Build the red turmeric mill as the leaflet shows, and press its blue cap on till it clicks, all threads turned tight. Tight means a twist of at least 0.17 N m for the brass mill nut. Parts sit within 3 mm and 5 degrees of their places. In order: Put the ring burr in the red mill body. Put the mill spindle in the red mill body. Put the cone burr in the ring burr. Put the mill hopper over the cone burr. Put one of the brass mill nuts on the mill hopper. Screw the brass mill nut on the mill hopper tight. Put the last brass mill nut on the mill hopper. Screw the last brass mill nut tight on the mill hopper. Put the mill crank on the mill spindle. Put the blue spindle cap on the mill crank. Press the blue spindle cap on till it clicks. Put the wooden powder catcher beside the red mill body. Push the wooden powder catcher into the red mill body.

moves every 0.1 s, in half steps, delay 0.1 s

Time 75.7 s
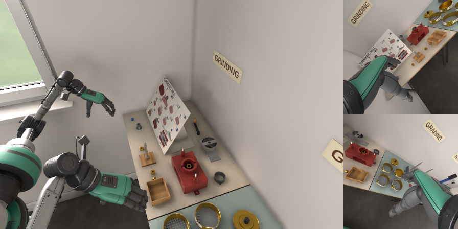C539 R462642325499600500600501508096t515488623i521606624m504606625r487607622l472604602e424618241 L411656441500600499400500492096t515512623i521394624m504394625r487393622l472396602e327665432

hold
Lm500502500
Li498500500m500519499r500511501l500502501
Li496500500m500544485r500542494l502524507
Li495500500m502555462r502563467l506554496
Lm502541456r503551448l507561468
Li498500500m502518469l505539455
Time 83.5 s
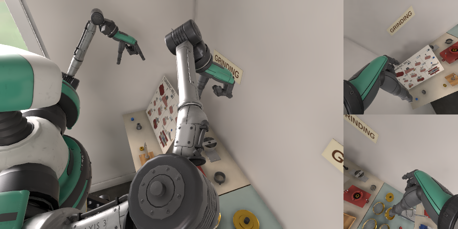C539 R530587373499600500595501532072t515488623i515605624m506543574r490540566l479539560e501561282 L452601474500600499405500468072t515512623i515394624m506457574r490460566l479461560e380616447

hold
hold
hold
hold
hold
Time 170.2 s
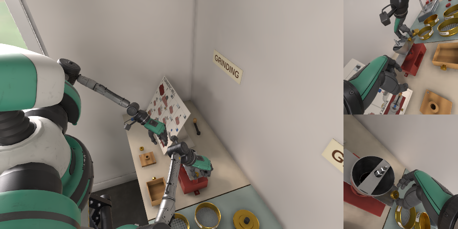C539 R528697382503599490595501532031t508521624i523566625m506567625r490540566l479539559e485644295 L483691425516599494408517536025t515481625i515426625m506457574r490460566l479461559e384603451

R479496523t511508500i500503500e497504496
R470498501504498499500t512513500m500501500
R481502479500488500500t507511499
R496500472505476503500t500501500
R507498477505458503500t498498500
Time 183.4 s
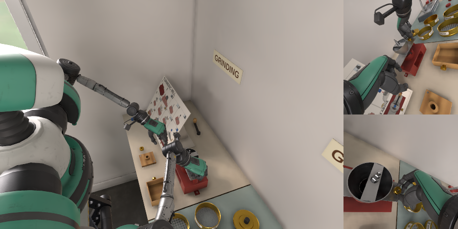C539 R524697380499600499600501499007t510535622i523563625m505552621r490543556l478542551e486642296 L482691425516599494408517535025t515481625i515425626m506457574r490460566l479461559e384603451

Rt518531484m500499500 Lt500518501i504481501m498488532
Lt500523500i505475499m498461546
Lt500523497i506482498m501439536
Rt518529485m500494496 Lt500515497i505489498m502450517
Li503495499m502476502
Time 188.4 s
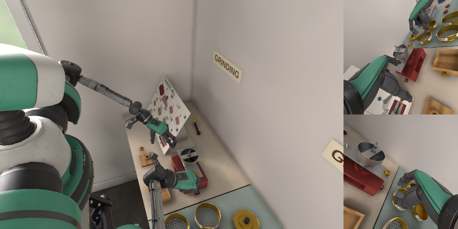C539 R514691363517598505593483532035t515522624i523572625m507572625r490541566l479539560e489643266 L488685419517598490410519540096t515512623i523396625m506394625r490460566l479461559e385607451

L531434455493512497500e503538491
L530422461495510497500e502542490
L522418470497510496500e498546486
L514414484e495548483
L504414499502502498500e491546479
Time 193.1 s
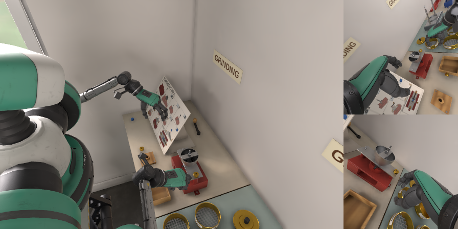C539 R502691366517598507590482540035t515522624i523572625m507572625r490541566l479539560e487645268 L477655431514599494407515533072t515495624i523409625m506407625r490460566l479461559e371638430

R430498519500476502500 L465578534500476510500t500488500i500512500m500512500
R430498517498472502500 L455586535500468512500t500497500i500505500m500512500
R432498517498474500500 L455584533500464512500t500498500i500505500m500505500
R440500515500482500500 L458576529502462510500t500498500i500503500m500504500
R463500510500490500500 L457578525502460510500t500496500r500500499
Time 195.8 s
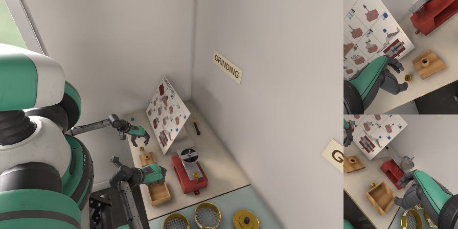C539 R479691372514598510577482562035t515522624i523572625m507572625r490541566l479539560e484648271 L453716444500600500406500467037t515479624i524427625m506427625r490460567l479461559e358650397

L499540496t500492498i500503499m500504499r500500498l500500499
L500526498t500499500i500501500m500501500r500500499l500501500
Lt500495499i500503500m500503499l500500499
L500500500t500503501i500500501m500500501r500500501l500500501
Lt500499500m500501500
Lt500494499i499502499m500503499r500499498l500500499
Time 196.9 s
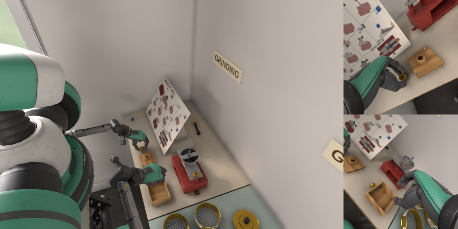C539 R479691372514598510576482562035t515522624i523572625m507572625r490541566l479539560e484648271 L453723444501600500405501468020t515472625i524438626m506437626r490460566l479461560e359651397

Lt502485495i499501498m500501497r500500497l501500497
L500498500t501486496i499505498m500504498
L500486500i499507498m500506498r500500497l501500497
L500476500m500507498r500500497
L500470500r500500497l500500498
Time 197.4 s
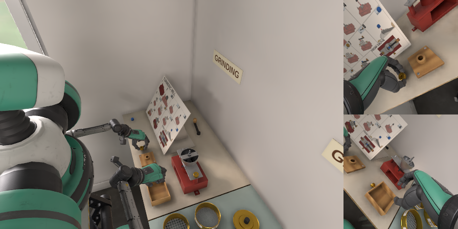C539 R479691372514598510576482562035t515522624i523572625m507572625r490541566l479539560e484648271 L453721444501600500405501468018t515468623i524436625m506435625r490460563l479461556e359651397

L500472500t501489497r500500497l500500498
L500480500
Lr500499497l500499498
hold
hold
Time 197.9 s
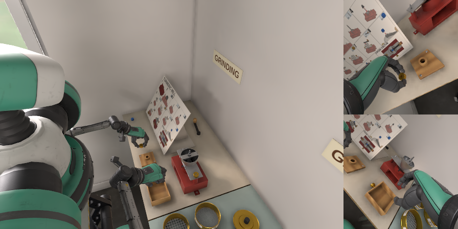C539 R479691372514598510576482562035t515522624i523572625m507572625r490541566l479539560e484648271 L453717444501600500405500468018t515469623i524436625m506435625r491460558l479460553e358650397

Lr499499498l500499499
R504500497500498500500 L504496499
R516502483500492500500 L523480492500498500500
R529502467498484500500e525470450 L546460485500496500500r500498499l500499499
R540504457498476500500 L569444473500492498500
R546504454498472498500 L578440468502490498500
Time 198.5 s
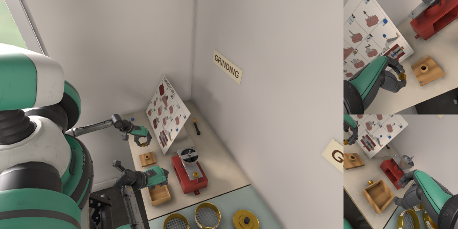C539 R483692368514598511572483568035t515522624i523572625m507572625r490541566l479539560e486645266 L458712442501600500406501466018t515469623i524436625m506435625r490458556l478458551e360652397

R544502457500470500500 L576444466502490498500
R542500459500472502500 L568450467499490496500
R539496464502476502500 L569450465499486496500
R534494468502480502500 L577444464499482496500
R521494479 L581440463499476496500e578526496
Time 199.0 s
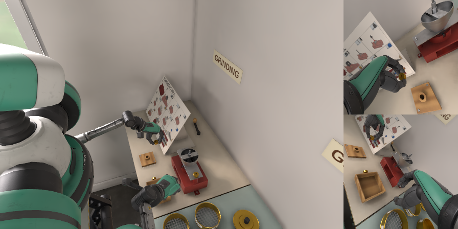C539 R493692358511598514554482583035t515522624i523572625m507572625r490541566l479539560e491633249 L478698433503600501410503456018t515469623i524436625m506435625r490457556l478458551e374660393

R509498491500496502500 L577440464500472498500e575516515
R500500500 L574444466500468498500e578512518
L574448468500466498500e588508519
L578458470500464500500e600502519
L580468469498464502500e603494523
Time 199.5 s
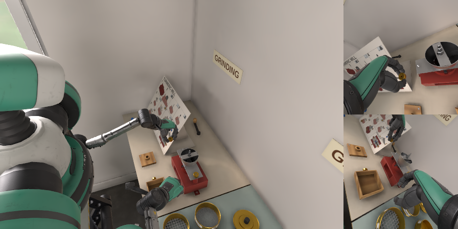C539 R495691356509598515551483584035t515522624i523572625m507572625r490541566l479539560e492630245 L499683424504600502427505432018t515469623i524436625m506435625r490457556l478458551e399665396

L571494475499468504500e590488518
L556522481499474504500e566488518
L533546491498484502500e530494510
L512554498e502500502
L500538500
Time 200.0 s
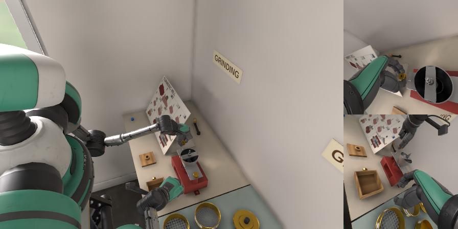C539 R495692356509598515551483584035t515522624i523572625m507572625r490541566l479539560e492630245 L511688420501600502441503419018t515469623i524436625m506435625r490457556l478458551e413662400

R500498500
hold
hold
hold
L501504496502500502500
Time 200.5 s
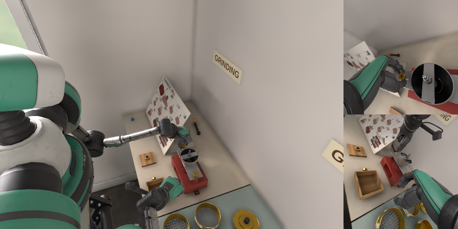C539 R495691356509598515551483584035t515522624i523572625m507572625r490541566l479539560e492630245 L511691420502600502441503419018t515469623i524436625m506435625r490457556l478458551e412663399

L501510494505500503500
L501508494
hold
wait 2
L500502500
L500504500
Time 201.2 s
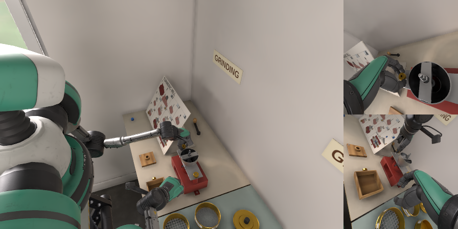C539 R495691356509598515551483584035t515522624i523572625m507572625r490541566l479539560e492630245 L511692419500600504441503419018t515469623i524436625m506435625r490457556l478458551e413663399

L500506498
L498506498
hold
L500502500
hold
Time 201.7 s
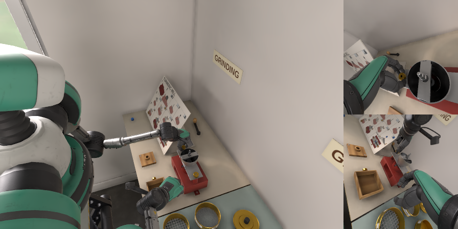C539 R495691356509598515551483584035t515522624i523572625m507572625r490541566l479539560e492630245 L511694419500600504441503419018t515469623i524436625m506435625r490457556l478458551e412663399

hold
hold
L500502500
L500506500
L500510500
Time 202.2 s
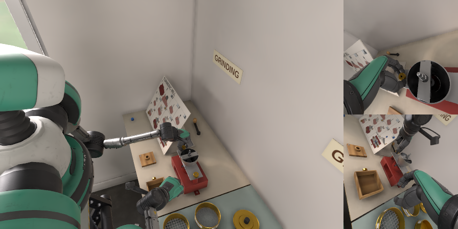C539 R495691356509598515551483584035t515522624i523572625m507572625r490541566l479539560e492630245 L511694419500600504441503419018t515469624i524436625m506435625r490457556l478458551e412663398

L500508500500504500500
L500504500500520500500i499505499
L500500500500540500500
L498500500500556500500
L498500500500564500500
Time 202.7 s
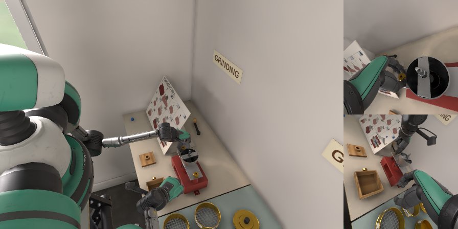C539 R495691356509598515551483584035t515522624i523572625m507572625r490541566l479539560e492630245 L511696419500600504431503428017t516469624i523437625m506435625r490457556l478458551e409663401

L500498500500562500500
L500498502500554500500t500491498i500503499m500505498
L500498502500534498500t500497499i500501499m500502499
Lt500501500i500499500m500499500
Li500498500m500498500
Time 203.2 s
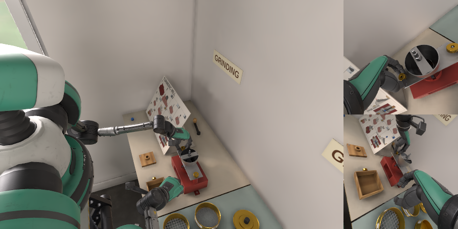C539 R495691356509598515551483584035t515522624i523572625m507572625r490541566l479539560e492630245 L511696420502600503406503467018t517470624i524437625m506436625r490457556l478458551e403658413

Lt499501499i500498500m500497500
L500500500t500501500i500497500m500497500
Lt500501500m500498500
Lt500501500
L500500502502500502500
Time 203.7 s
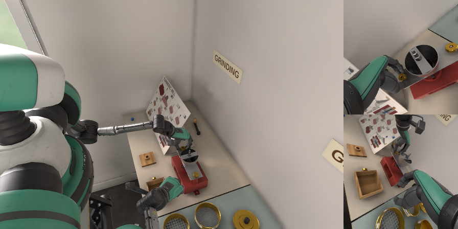C539 R495691356509598515551483584035t515522624i523572625m507572625r490541566l479539560e492630245 L511696420502600503406503467024t516472624i524434625m506432625r490457556l478458551e402658413

L499498508514502510500
L494494515525502518500t499501500i500499500r500501502l500501501
L478494512525502516500
L464498502i500499500r500503503l501503503
L477500485496500499500r500502503
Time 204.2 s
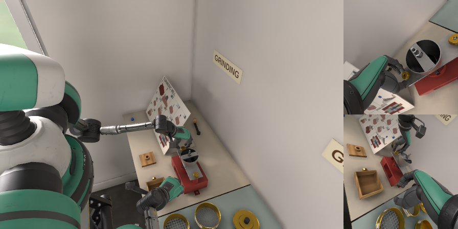C539 R496691356509598515551483584035t515522624i523572625m507572625r490541566l479539560e492630245 L508695422493598517405499469028t516473624i524429626m506432625r490458557l478459552e403657415

L500502472483500495500l501501502
L506502459475500494500i499512499l500500501e499504492
L507500456475500494500i499513498r500499501
L534502474481502495500i499512498l500499501
L561502503494502499500i500505499m501511498r500499501
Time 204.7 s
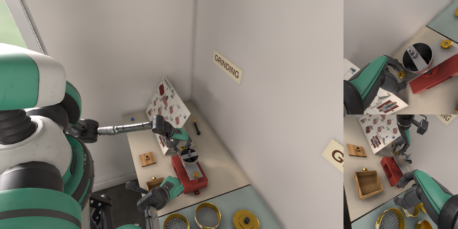C539 R496691357509599514551483584035t515522624i523572625m507572625r490541566l479539560e492630245 L509695417498600505405499468032t515474624i524431625m506422627r490460560l478461554e402658414

L546500525509500503500i500498501m500507499r500500501
L509500533517500505500t500501501i500496501m500501500r500500502l500500502
L488502540523500507500i500496501l501501502
L484500543526500508500t494500500m500498500r500500502l500500502
L457502525519500505500t491500500
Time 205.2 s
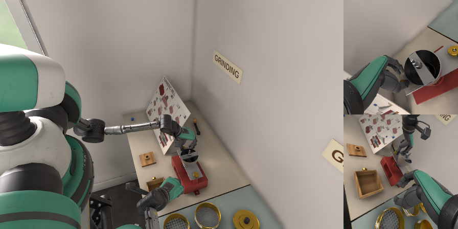C539 R495691356509598515551483584035t515522624i523572625m507572625r490541566l479539560e491630245 L515695421495599513405499469029t528476625i523432625m506432625r490459563l479461557e411657415

L432502504508500501500t484496500r500501501l500500501
L453502481491500497500t488493499
L491500469481500495500t497498499r500500501
L507502456475502494500t501500499i500510498
L509502454475502494500t503501500i500512498
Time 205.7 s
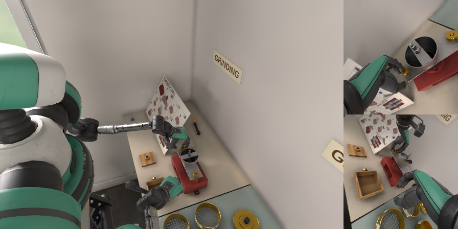C539 R495691357509599514551483584035t515522624i523572625m507572625r490541566l479539560e492630246 L508695420496599511405500468032t513474624i524423627m506430625r490460564l478461558e402658415

L534502474481502495500i500511498
L561502505492500499500i500504499m501510498
L545498527509500503500i500498500m500507499
L509500533519500505500i500497501m500501500r500500501l501500501
L490502538525500506500i500497501
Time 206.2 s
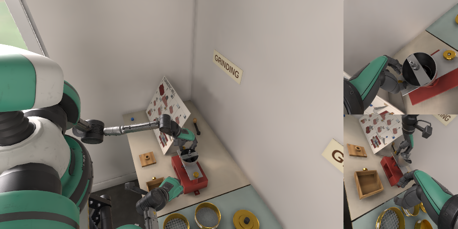C539 R495691356509598515551483584035t515522624i523572625m507572625r490541566l479539560e491630245 L516695418497600505405498469027t518476624i524434625m506433625r490459565l478461558e410657414

L486502541526500508500t494499500
L457502525517500505500t491498500
L432502504t487493500
L453502481491502497500t491492499
L491500469481500495500t498498499
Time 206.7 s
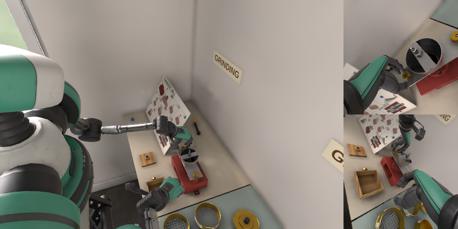C539 R495691356509598515551483584035t515522624i523572625m507572625r490541566l479539560e492630245 L507695422494598518405500468032t515476625i524425626m506432625r490459566l479461559e402657416

L507500456475500494500i499510499
L509500454475502494500t502501500i499512498
L534502472481502495500i499511498
L561502505494502499500i500504499m501510498
L545498527509500503500i500498500m500506498
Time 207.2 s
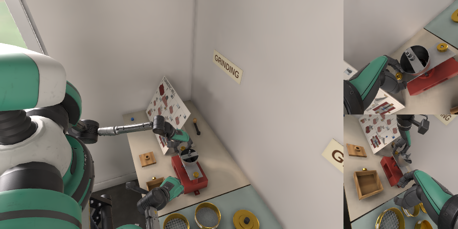C539 R495691356509598515551483584035t515522624i523572625m507572625r490541566l479539560e492630245 L512696415498600501405499468028t515475624i523435625m506430626r490459566l479461559e408658413

L509500533519500505500i500497501m500501500
L490502538525500506500
L486502543526500508500t494499500
L458502527517500505500t491499500m500499500
L430502507t487495500e436496516
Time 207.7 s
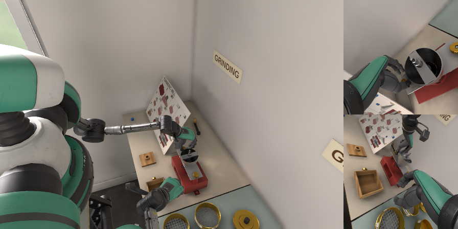C539 R495691355509598515551482584035t515522624i523572625m507572625r490541566l479539560e491630245 L515695421494599515405499469032t528479625i523432626m507432625r490459566l479461559e411657414

L453502481491500497500t489492499e449500508
L491500467481500495500t497498499
L507502454475502494500i500509498
L509500452474502492500t502501500i500511498
L534502472481502495500i500511498m500504499
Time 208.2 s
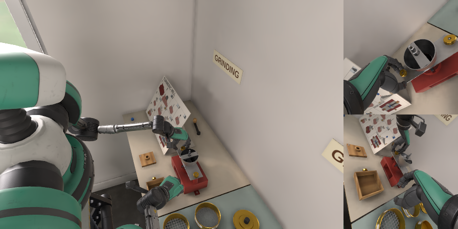C539 R495691357509599514551483584035t515522624i523572625m507572625r490541566l479539560e492630246 L508695419496600509405499468033t513474624i524425626m506427626r490459566l479461559e402657416

L561502505494500499500i500504500m500510498
L547498527509500503500i500499500m500507498
L509500535519500505500i500497501m500501500
L490502538524500508500
L484500541526500508500
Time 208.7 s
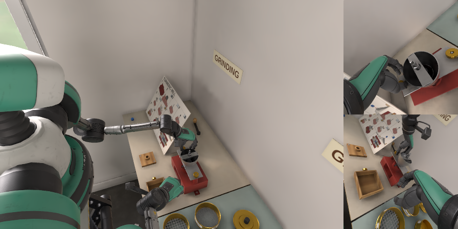C539 R495691356509598515551483584035t515522624i523572625m507572625r490541566l479539560e491630245 L516696419497600507405499469028t520476625i524433625m506433625r490459566l479461559e410657414

L458502527519500505500t491498500
L430502505508500501500t487494500
L452502479491500497500t490492499
L491500467481500495500t497498499
L507502456473502494500t500500499i499510498
